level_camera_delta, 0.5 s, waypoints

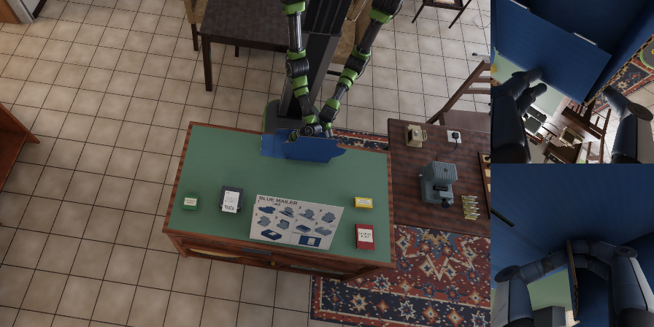R 369 1793 916, -7 95 -32, 86 -10 -50, 0, tips 0 -11 124, 12 3 128, -12 1 129. L 574 1727 992, 31 88 -35, -12 41 91, 76, tips 0 45 146, 12 -51 146, -12 -45 146. Base. Camera 1797, 5 90 43, 100 -5 0

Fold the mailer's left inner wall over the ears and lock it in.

R497515510502499501501t500513493i500486493m500488493 L495503501503499497482t500498500i500521500m500500500 B500500500
